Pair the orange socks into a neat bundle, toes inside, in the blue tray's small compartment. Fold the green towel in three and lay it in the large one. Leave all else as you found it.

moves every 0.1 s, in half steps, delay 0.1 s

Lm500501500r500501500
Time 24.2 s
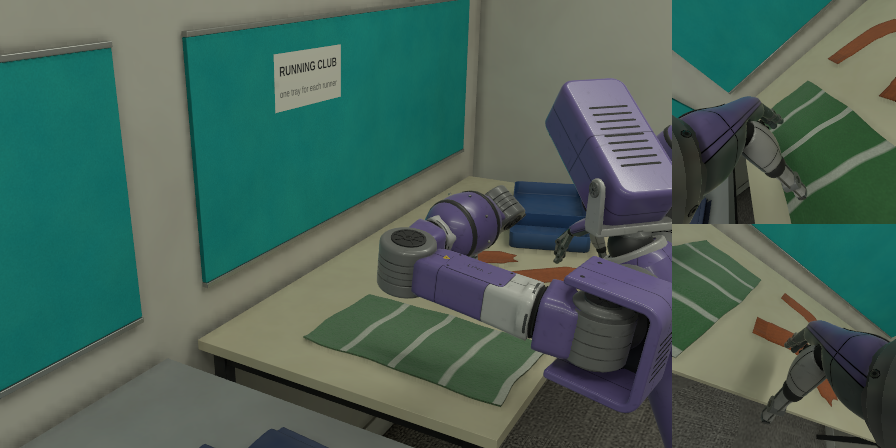C520 R639671651500600500423500564096t515488623i521606624m504606625r487607622e690568599 L559663606500600500577500436096t515512623i521394624m504394625r487393622e527619534

Rt500506501i500494501m500494500r500494500 L476504485500508500500t500494501i500506501m500506500r500506500
Rt500511501i500489501m500488500r500488500 L441510463500518500500t500489501i500511501m500512500r500511500
Rt500511501i500488501m500488500r500488500 L412514445500526500500t500488501i500512501m500512500r500512500
Rt500512500i500488500m500488500r500488500 L406516439500528500500t500487500i500512500m500512500r500512500e448516378
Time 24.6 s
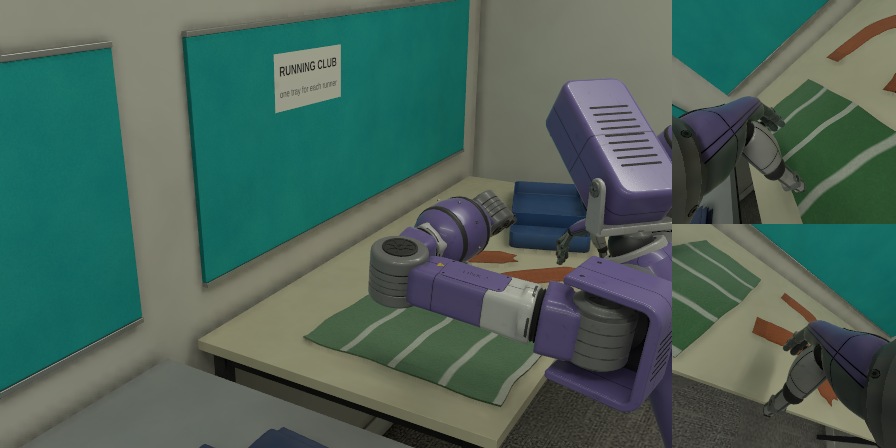C520 R639671651500600500423500564082t515498624i521594626m504595625r488595622e690568599 L549665600500600500569500428081t515501624i521406626m504405625r488404622e520622521

Rt500512500i500489500m500488500r500488500 L404516440500528500500t500488500i500511500m500512500r500512500
Rt500512500i500490500m500488500r500488500 L406516441500528500500t500488500i500510500m500512500r500512500
Rt500512500i500490500m500489500r500489500 L406516441500528500500t500494500r500507500
Rt500511499i500494499m500498499r500495500 L406516441500528500500t500489499i500506499m500502499r500505500
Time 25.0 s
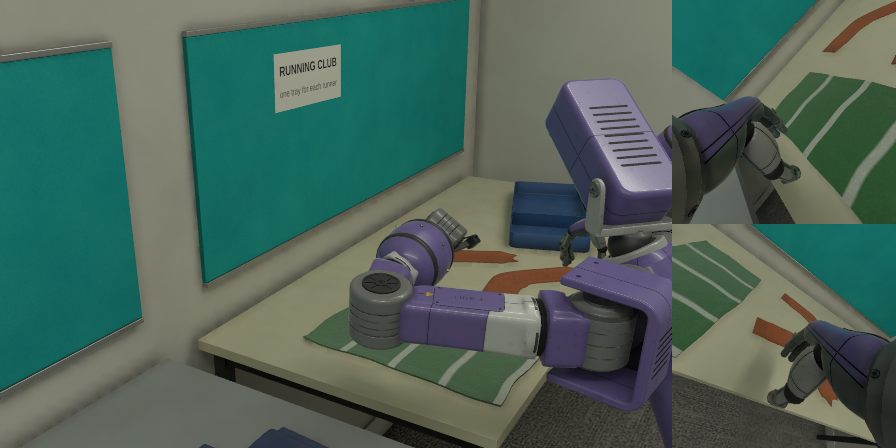C520 R639671651500600500423500564052t515513624i521580626m504580625r488580622e690568599 L529668587500600500553500415054t515488624i521418626m504419625r488419622e514626496

Rt500499500i500499500m500498500 L406516441500528500500t499500500i500502500m500502500e499514399
Rt500501500i500498500m500497500r500498500e500500500 L406516441500528500500t500497500i500504500m500504500r500504500e507508410
Rt501512498i500491499m500495499 L408514441500528500500t501486498i500509499m500506499e510508422
Rt500502500i500498500m500498500r500499500 L408514443500528500500t500498500i500502500m500502500e511508440
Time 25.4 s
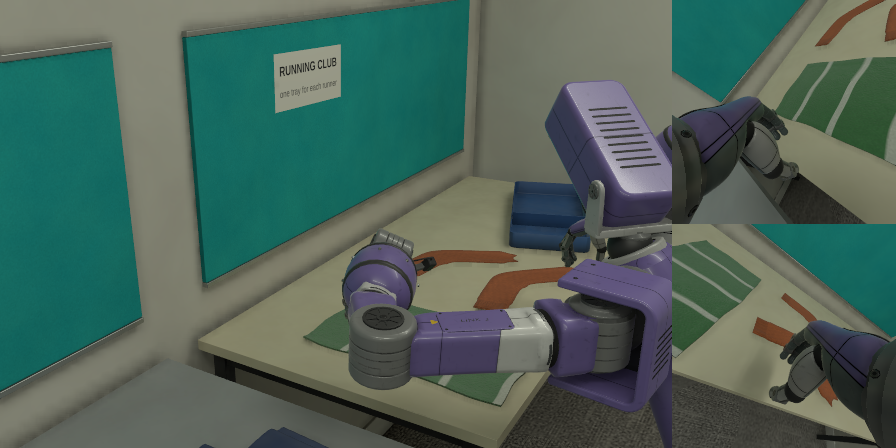C520 R639671651500600500423500564041t515520624i521575625m504576625r488577622e690568599 L510671575500600500535500406041t515480624i521425625m504423625r488423622e515628477

L408520441498528500500t500492499i500505500m500503500e510510452
L408516443500528500500t499506501i500497501m500499501
L406514441500528500500
L406518441500530500500i500497500
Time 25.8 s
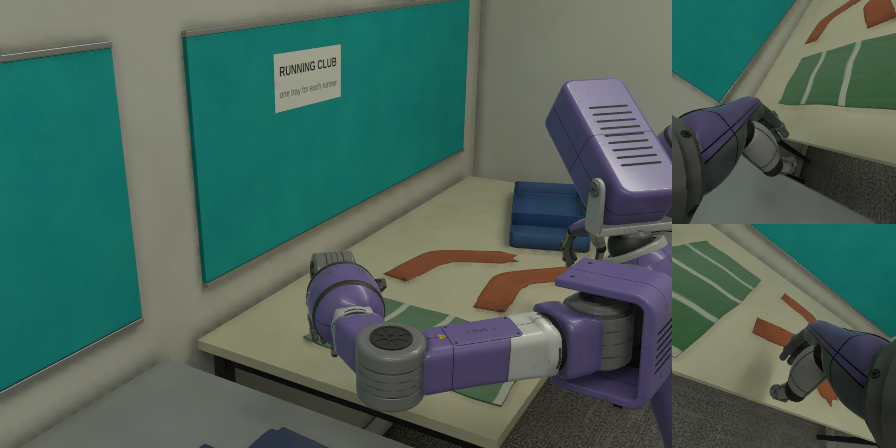C520 R639671651500600500423500564043t515518624i521576625m504576625r488577622e690568599 L493674564501600500518500402039t515479624i521426626m504424625r488423622e517630470

L408516443500530502500
L408516443500528502500
L408516443498528502500
L408516443498528502500
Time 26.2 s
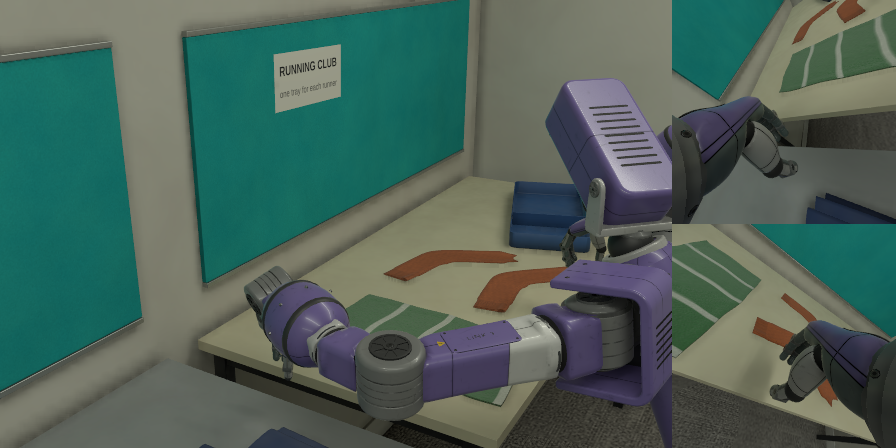C520 R639671651500600500423500564043t515518624i521576625m504576625r488577622e690568599 L474678551501600501497501400043t514482624i521424625m504424625r488423622e517633470

L432512458498522502500e490498550
L467506480
hold
L500498500
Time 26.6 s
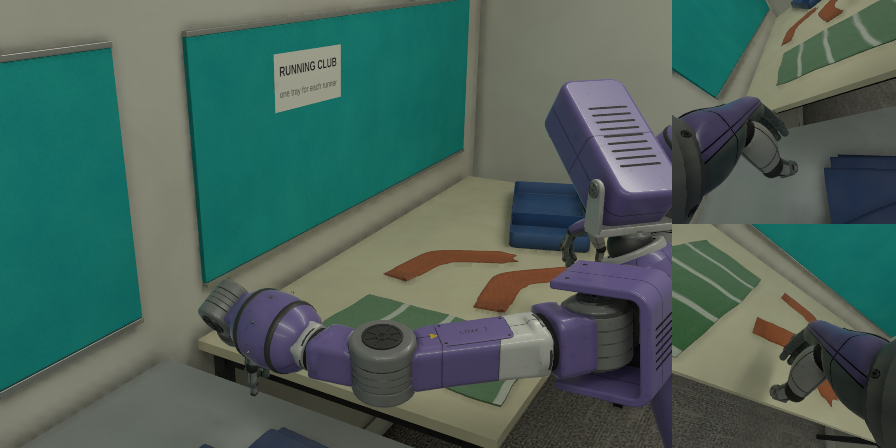C520 R639671651500600500423500564043t515518624i521576625m504576625r488577622e690568599 L462680544500600500485500401043t514482624i521424625m504423625r488423622e515634479

L500500500500500500500
L500500500
R498502500500498502500
R494504501501496504500
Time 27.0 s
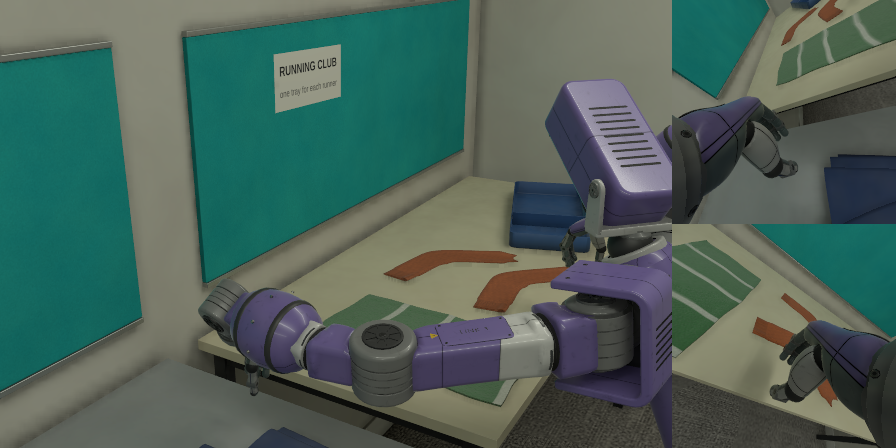C520 R639671651500600500423500564043t515518624i521576625m504576625r488577622e690568599 L462680544500600500485500401043t514482624i521424625m504423625r488423622e515634479

R488506502501494506500
R484506500501490508500
R478508501502488512500
R474510499502486514500
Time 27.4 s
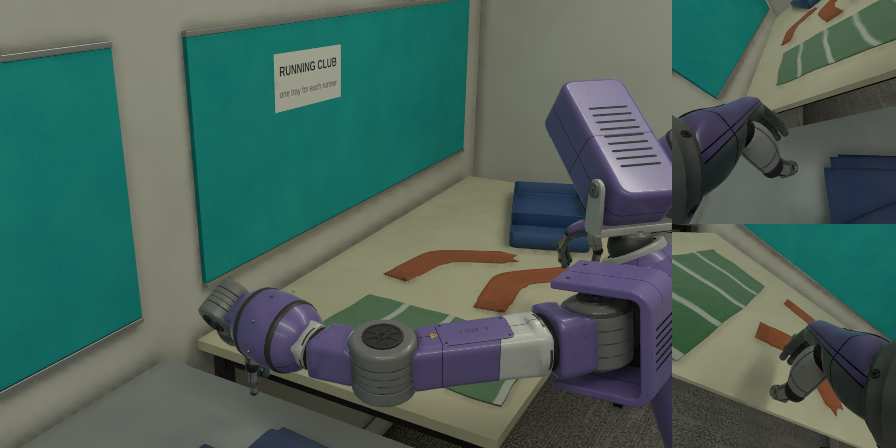C520 R636672652494600501419495559043t515518624i521576625m504576625r488577622e694573602 L462680544500600500485500401043t514482624i521424625m504423625r488423622e515634479

R468512500502482518500
R460514501503480520500
R454514506505482522500
R449514509507484523500
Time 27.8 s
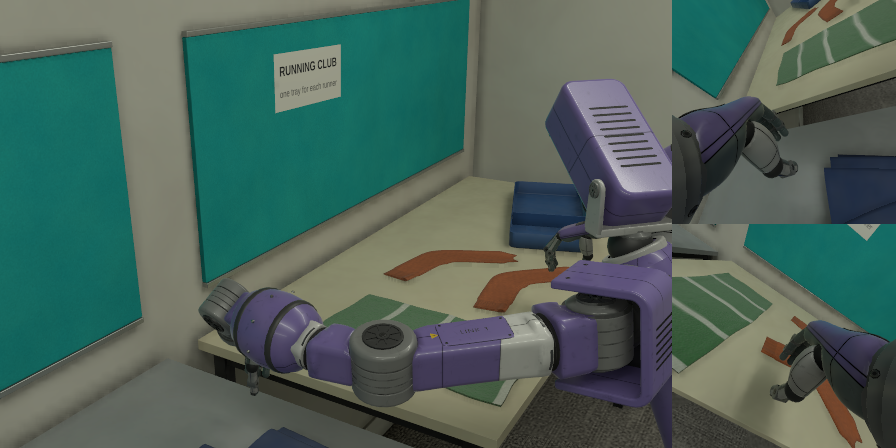C520 R627675652480598501414482548043t515518624i521576625m504576625r488577622e702584607 L462679544500600500485500401043t514482624i521424625m504423625r488423622e515634479

R443514513507484525500
R438514518507488525500
R431514527507494527500
R424516534507498527500
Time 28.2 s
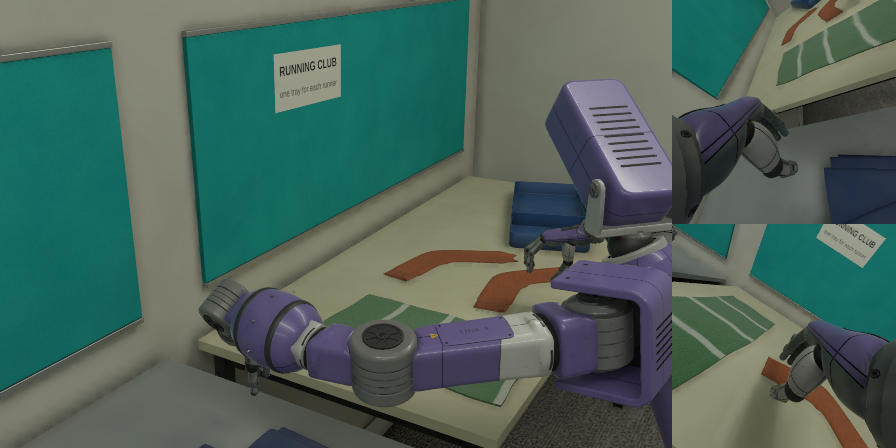C520 R616677655465594503414467539043t515518624i521576625m504576625r488577622e707597614 L462679544500600500485500401043t514482624i521424625m504423625r488423622e515634479

R418520539503502526500
R410522540501506522500
R402522537498506518500
R391522528496504515500
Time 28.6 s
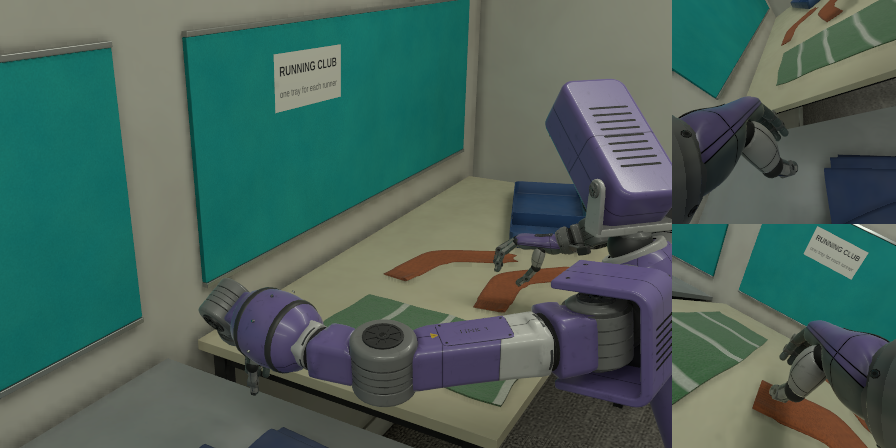C520 R595682663448585505423451540043t515518624i521576625m504576625r488577622e702625627 L463679544500600500485500401043t514482624i521424625m504423625r488423622e515634479

R377522518496502513500
R366514505495498509500
R353508488497492506500
R351504470496488502500e384556537
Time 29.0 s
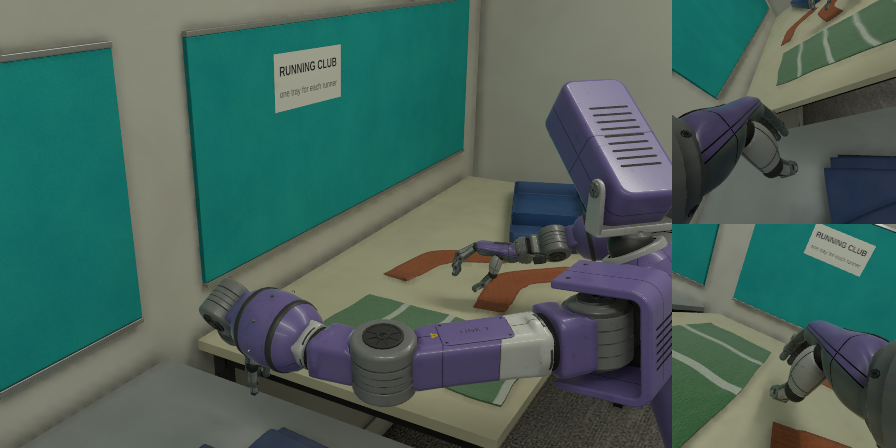C520 R567686663442582500425447541043t515518624i521576625m504576625r488577622e683643636 L463679544500600500485500401043t514482624i521424625m504423625r488423622e515634479

R353496456498484500500e378544527
R354490442499482496500e374530520
R356488428503478492500e367516513
R367486420504476487500e370498506
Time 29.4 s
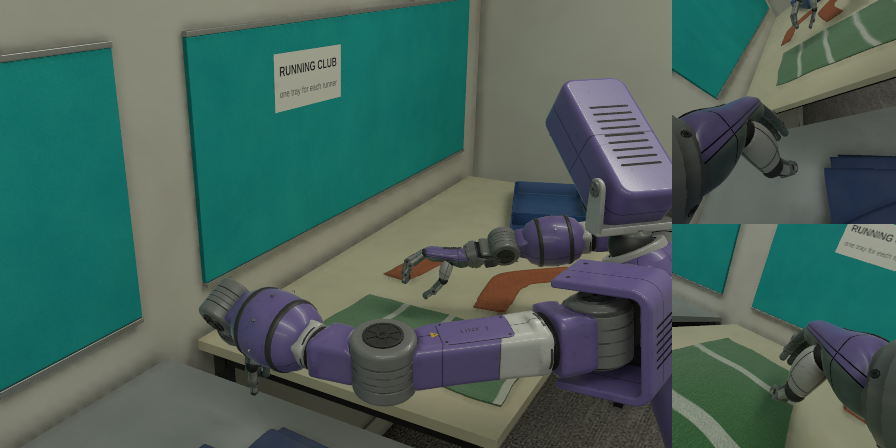C520 R537684651445583492419449530043t515518624i521576625m504576625r488577622e657649641 L462680544500600500485500401043t514482624i521424625m504423625r488423622e515633479

R380486412506474481500e371484498
R396488408509472477500e376472490
R414488408511470472500e387460482
R430490406512468470500e392452475
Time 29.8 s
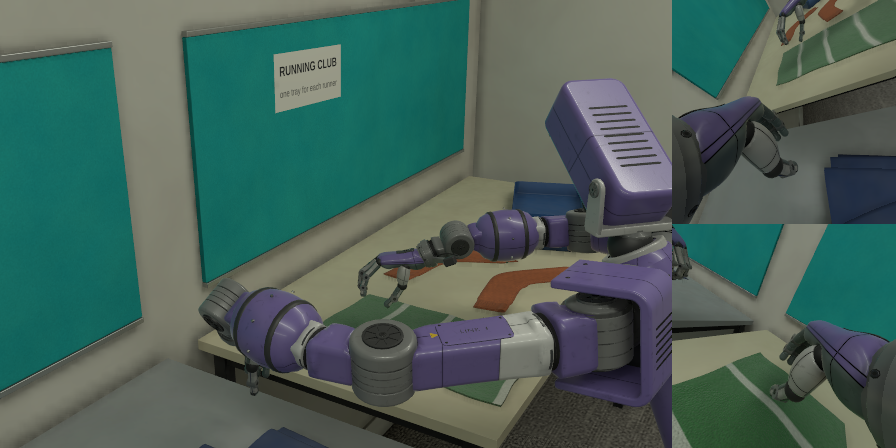C520 R517683634458590488409460513043t515518624i521576625m504576625r488577622e637646640 L462679544500600500485500401043t514482624i521424625m504423625r488423622e515634479

R446488410514466470500e401448470
R461484416515466472500e413446467
R473480427515470474500e427444465
R480478434513472478500e435442464
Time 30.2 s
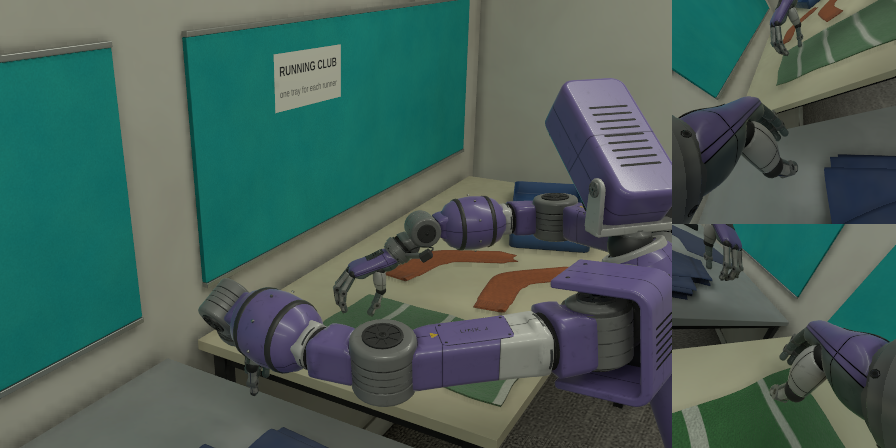C520 R508680615481598490403480487043t515518624i521576625m504576625r488577622e616635633 L462680544500600500485500401043t514482624i521424625m504423625r488423622e515633479

R487476441514472480500e447450464
R492478451512476484500e456458467
R495480460508480487500e468466472
R496482468507484489500e475474475
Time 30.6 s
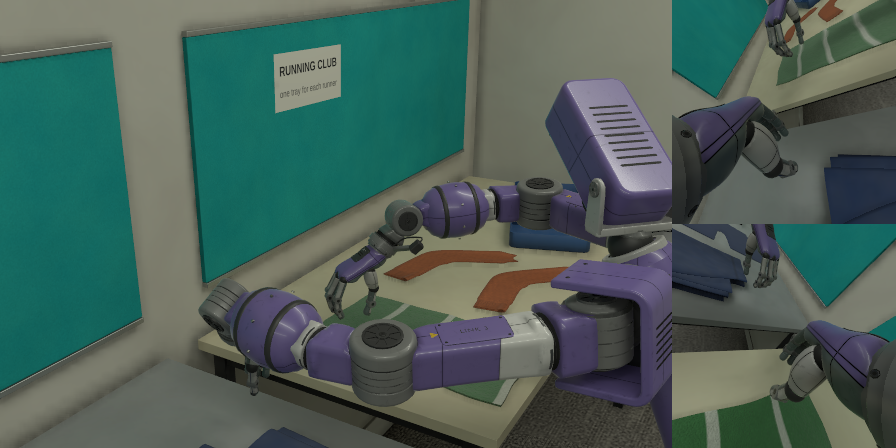C520 R506675603496600498406496466043t515518624i521576625m504576625r488577622e603623624 L462680544500600500485500401043t514482624i521424625m504423625r488423622e515634479

R497488478505488493500e484478482
R498492486
R501496494502498498500
hold
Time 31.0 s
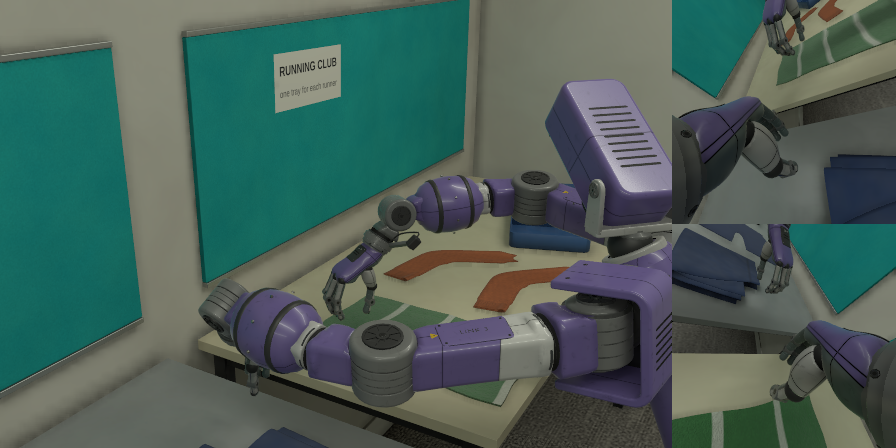C520 R506673600500600500408500461043t515518624i521576625m504576625r488577622e600620622 L462680544500600500485500401043t514482624i521424625m504423625r488423622e515634479

R500500500
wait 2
B501499499
B503496495
B505491491
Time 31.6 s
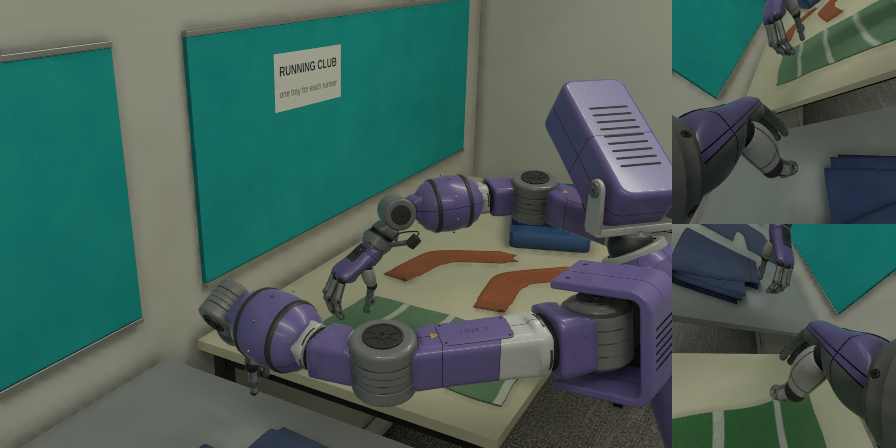C520 R506673600500600501408500461043t515518624i521576625m504576625r488577622e601620623 L462679545500600500485500401043t514482624i521424625m504424625r488423622e515634480

B508487486
B511482482
B513479478
B515475474
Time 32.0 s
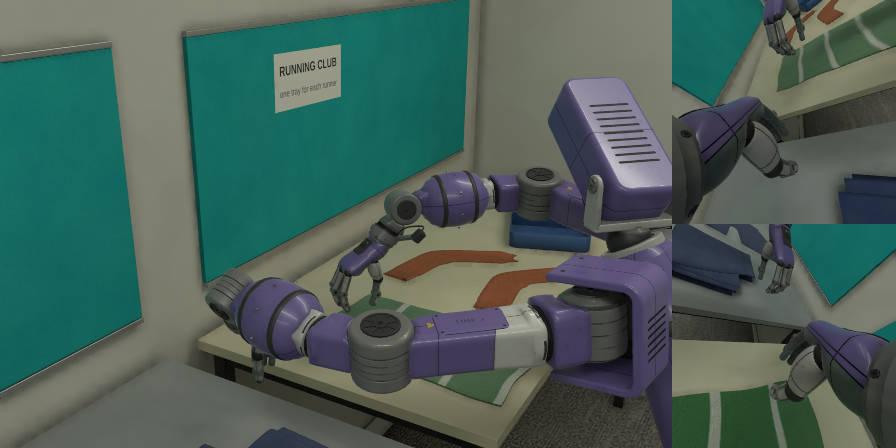C520 R511673613500600501406500465043t515518624i521576625m504576625r488577622e607620632 L465680559500600500480500402043t514482624i521424625m504423625r488423622e515634494

B517472470
R500500502 B518469468
B519467466
B521464463
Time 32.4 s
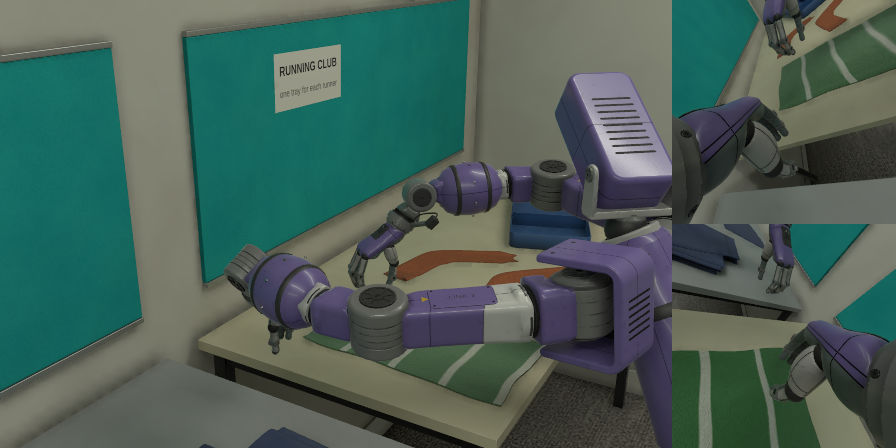C520 R522673638500600500404500474043t515518624i521576625m504576625r488577622e621620649 L472680588500600500472500404043t514482624i521424625m504423625r488423622e516634520

B522462461
B523461459
B523460458
B524459457
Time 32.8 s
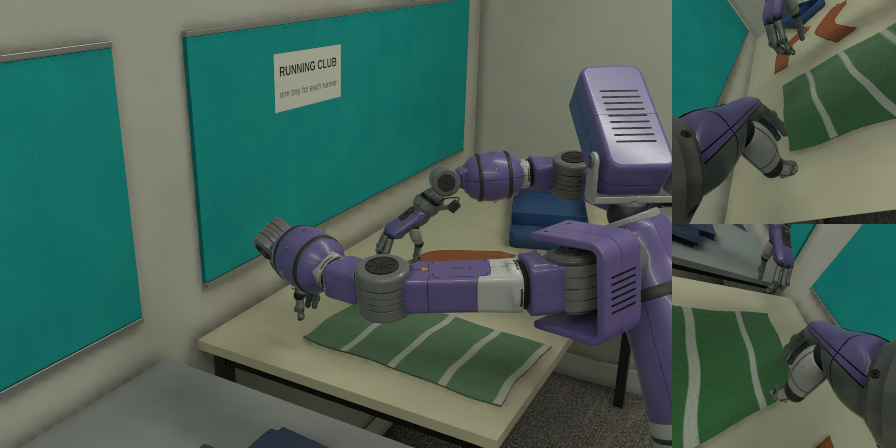C520 R541673668500600500401500485043t515518624i521576625m504576625r488577622e640620668 L485680625500600500461500408043t514482624i521424625m504423625r488423622e521634553

B524459457
B524459457
B523460459
B522461460
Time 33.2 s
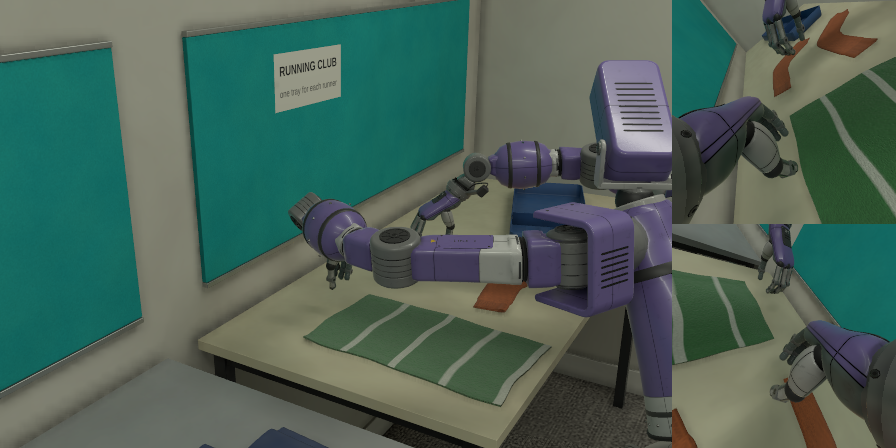C520 R564673699500600500400500497043t515518624i521576625m504576625r488577622e663620686 L503680663500600500450500413043t514482624i521424625m504423625r488423622e530634586

B521463462
B520466464
B519468466
B517472470
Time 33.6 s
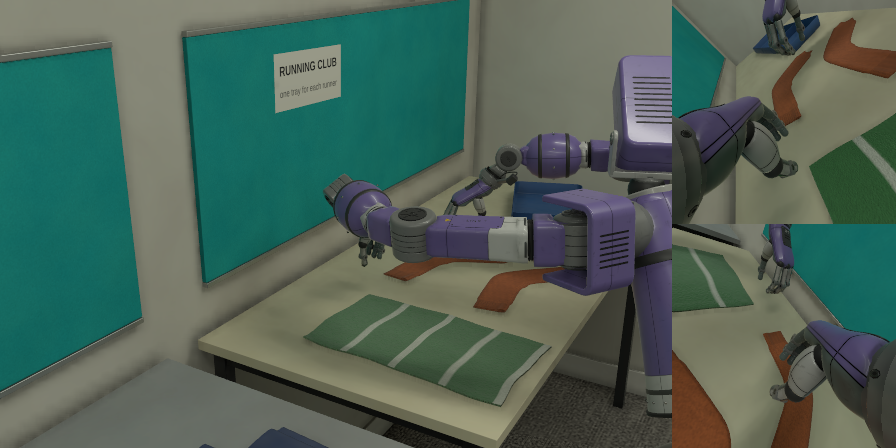C520 R585673720500600500400500507043t515518624i521576625m504576625r488577622e679620697 L521679690500600500442500419043t514482624i521424625m504423625r488423622e538634608

B516474473
B513479478
B511483482
B508486485
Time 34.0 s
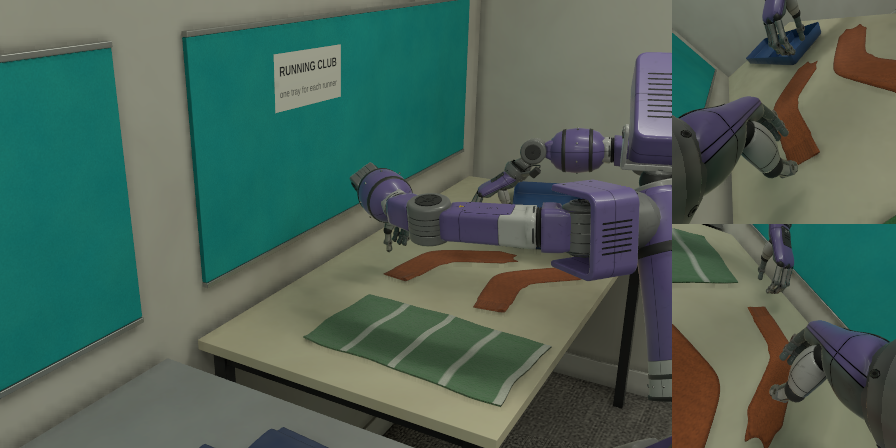C520 R605673738500600500401500515043t515518624i521576625m504576625r488577622e698620707 L539680713500600500435500424043t514482624i521424625m504423625r488423622e550634631

B506490490
B503494494
hold
hold
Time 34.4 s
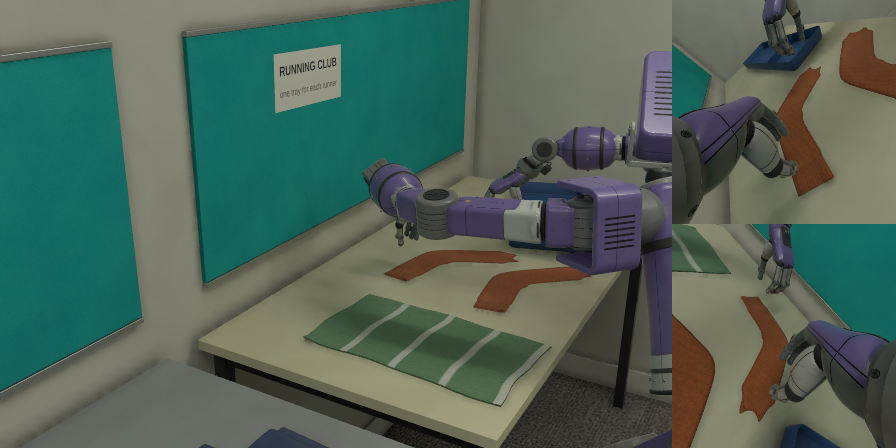C520 R612673742500600500402500518043t515518624i521576625m504576625r488577622e702620709 L545679720500600500433500426043t514482624i521424625m504423625r488423622e553634636

hold
hold
hold
R493546507500498500500 L496530499500498500500
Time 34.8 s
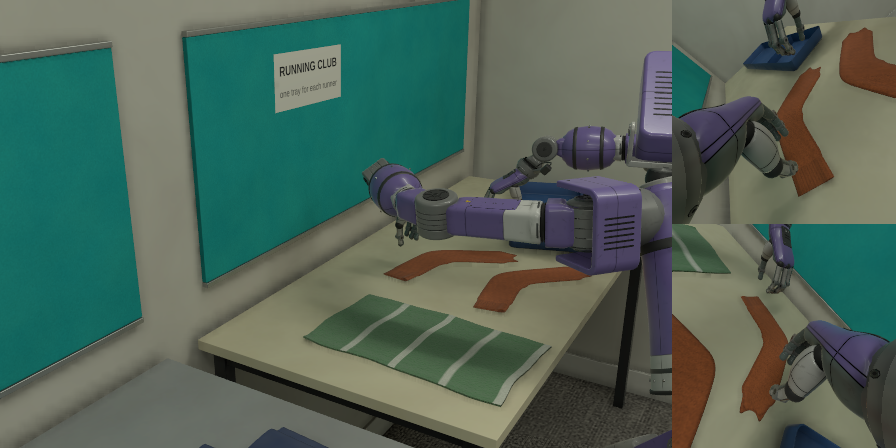C520 R612673742500600500402500518043t515518624i521576625m504576625r488577622e702620708 L545680720500600500433500426043t514482624i521424625m504423625r488423622e553634636

R488592514500494500500 L490562499500496500500
R488622516498494500500 L488588502
R491612511e477568491 L494588501500498500500
R497596504e483552490 L498580498
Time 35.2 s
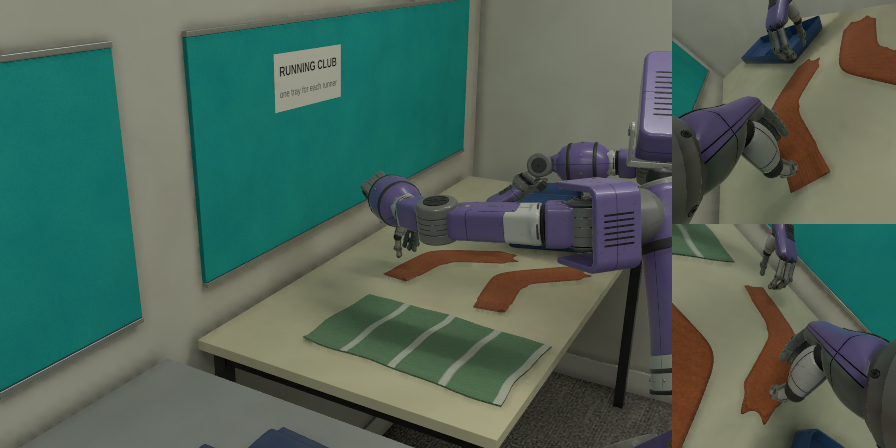C520 R610692745500600499401501515043t515518624i521576625m504576625r488577622e697634708 L543693720500600500434500425043t514482624i521424625m504423625r488423622e554640637

R500566500e489534493 L500560498
R500536500 L500536500
L500514500
Lt501500500
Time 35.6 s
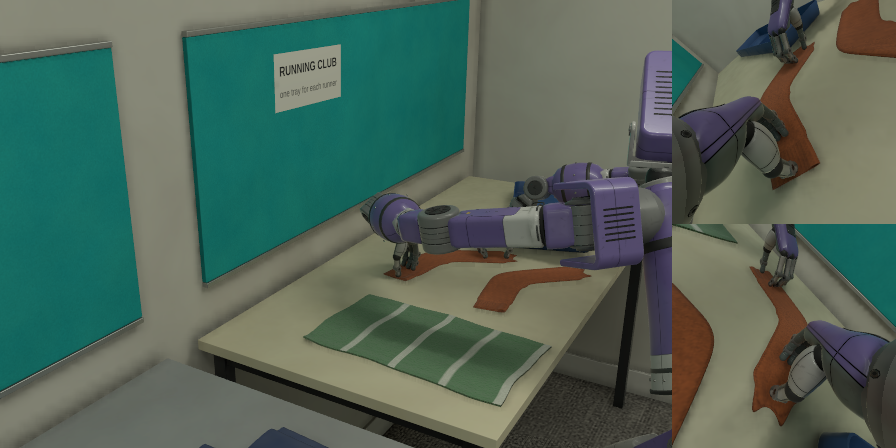C520 R609702745500600500401500515043t515517624i521576625m504576625r488577622e695638707 L543702719500600501435501424043t514482624i521424625m504424625r488423622e555644638

Ri500501500 Li500499500
R502512500
hold
Rm500501501
Lt502500500
R500512500t500504500i500496500m500496500r500495500 Lt501495500i500504500m500505500r500505500
R498512502m500495500 L500512502
R496512502i500496500r500495500 L501512504i500504500r500505500
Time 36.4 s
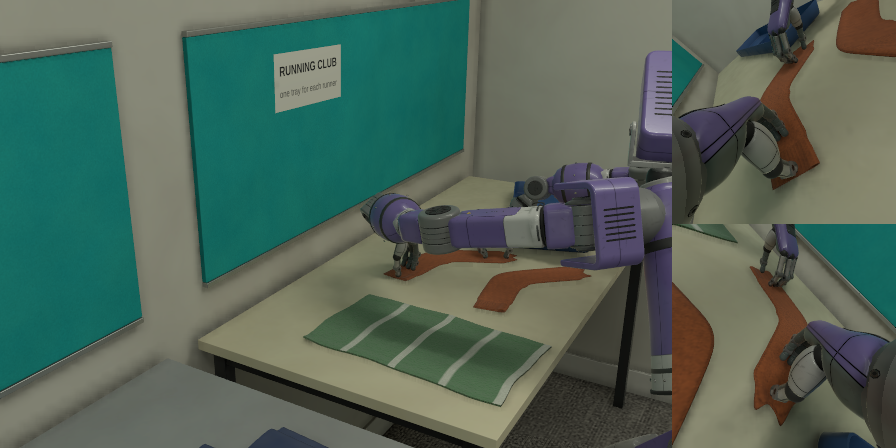C520 R609702745500600500401500515041t515518624i521574625m504574625r488574622e695638707 L543702720500600501435501424040t515481624i521426625m504426625r488426622e555644638

R496512501t500504500i500496500m500496500r500495500 L502512504t500496500i500504500m500504500r500505500
R496512501t500504500i500496500m500496500r500495500 L502512504t500496500i500504500m500504500r500505500
R496512501t501504500i500496500m500496500r500495500 L502512504t500495500i500504500m500504500r500505500
R496512501500498500500t501505500i500496500m500496500r500495500 Lt501495500i500504500m500504500r500505500
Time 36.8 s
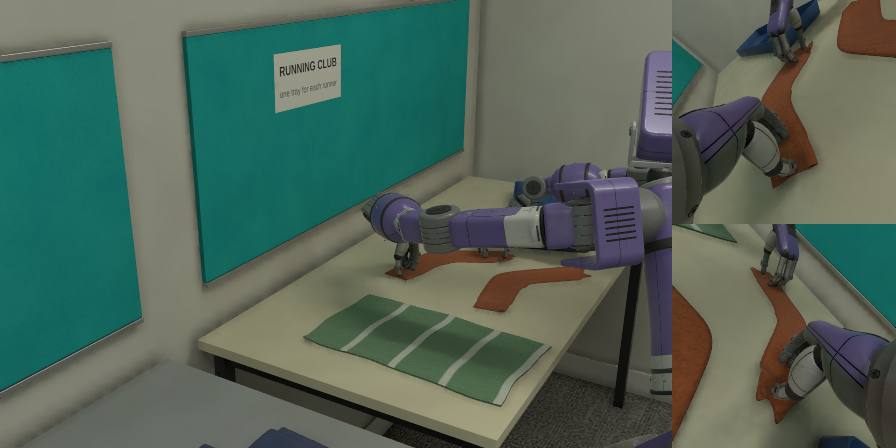C520 R608702745500600500401500515033t514521624i521569625m504569625r488568622e694639706 L544702720500600501435501424033t514479624i521431625m504431625r488432622e556644639

R496512501i500496500m500496500r500495500 L502512502t501495500i500504500m500504500r500505500
R496512501t501505500i500496500m500496500r500495500 L502512504t501495500i500504500m500504500r500505500
R496512501t500505500i500496500m500496500r500494500 L502512504t501495500i500504500m500504500r500505500
R496512501t500505500i500496500m500496500r500494500 L502512504t501494500i500503501m500504501r500505500
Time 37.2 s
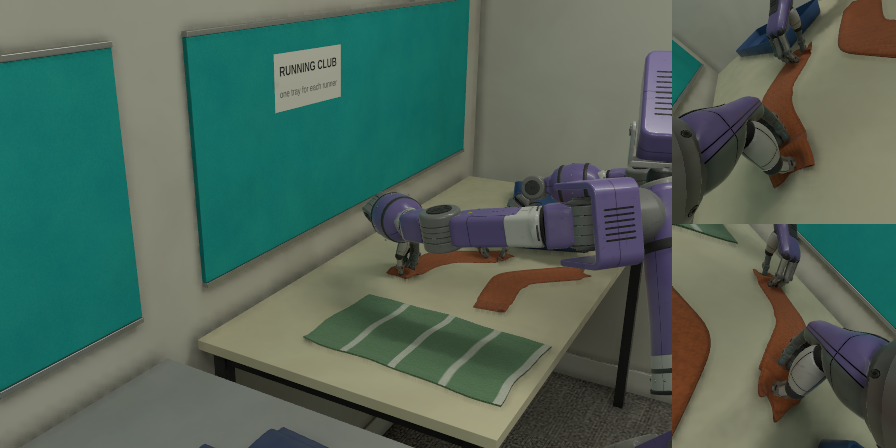C520 R607702745500600500401499514025t515524624i521564625m504564625r488562622e692639706 L545702721500600501435500424024t514475625i521436625m504436625r488439622e556644639

R494512503t500505500i500496500m500496500r500494500 Lt501494500i500504501m500504501r500505500
Rt501506500i500496500m500496500r500494500 L502512502t501494500i500504500m500505500r500505500
R496512501t501506500i500496500m500496500r500494500 L502512502t500494500i500506500m500505500r500506500
R496512501t500506500i500496500m500496500r500494499 L502512502t500494500i500506500m500505500r500506500
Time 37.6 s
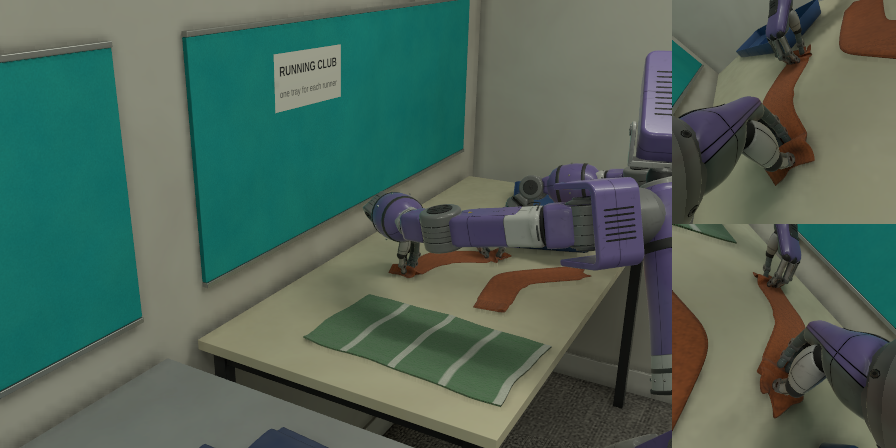C520 R606702745500600500401500514017t515528625i521560625m504560625r488555622e691639705 L545702722500600501435501424014t515469625i521440626m504441625r488444622e556644640

R494512501t500506500i500496500m500495500r500494499 L501512504t500494500i500505500m500505500r500506500
Rt500506500i500496500m500495500 L500512502t500494500i500506500m500505500r500505500
Rt500507499i500496500m500495500r500498500 Lt500494500i500506500m500505500
R498488500t501507499i500496500m500495500 L500488500t501492500i500506499m500505500
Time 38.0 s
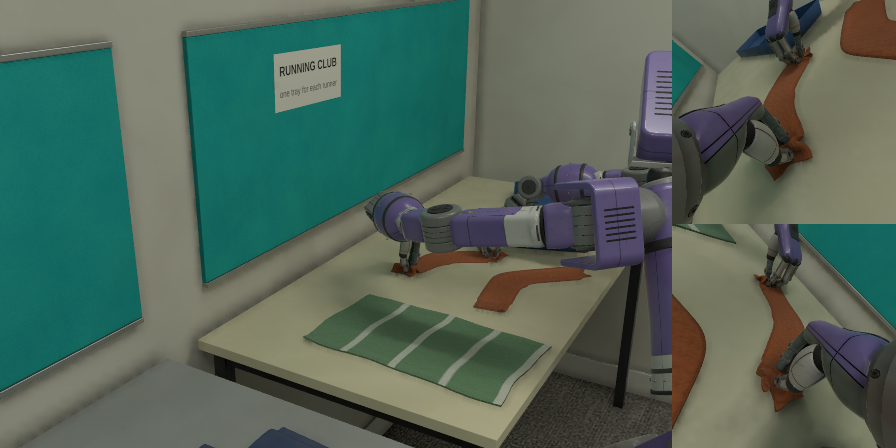C520 R606702745500600500401500514007t514533625i521555625m504555625r487548621e690639705 L546702723500600501435501424002t514464625i521447626m504447626r487452622e556644640

R496444501t500507500i500496500m500495500 L500444502t501496499i500504499m500506500
R494400503i500495500m500494500 L503402506t501486496i499508497m500504498e487450496
R496378501t500507500i500494499 L504378503t502476491i499513495m500506496
R496408499t500508499e500446500 L504408501t503470488i498517493m501508495
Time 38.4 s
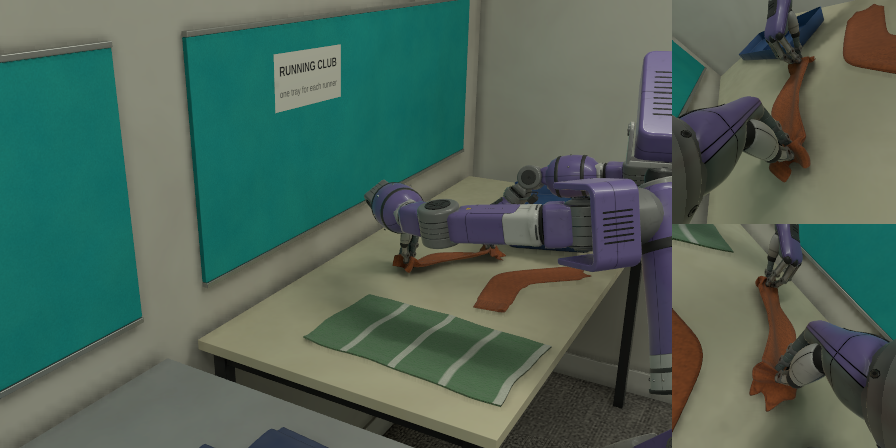C520 R605688746500600500401500514000t514539625i521552626m504549626r487547621e692631706 L546688723500600500435500424000t515463626i521449626m504450626r488453622e554636639

R496454501t501506499i500497499m500498499 L500454502
Rt502512495i499493497m500495497 Lm501507496
R500502502t503520491i498488495m501493496 Lt502471488
Rt501502499i499500500m500502499r500504500 L500500500
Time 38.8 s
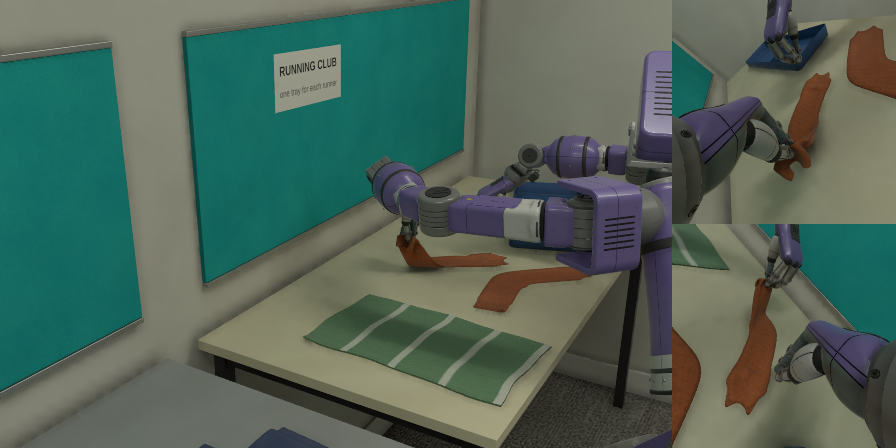C520 R604680746500600500401500514000t514542625i521550625m504547626r487547621e691627706 L546679723500600500435500424000t516462626i523450626m504451625r488453622e554633639

Rt501503499i500499499
Rt501507498i500496498m500501499 L500500500
Rt502514495i500492497m501497498
Rt502513495
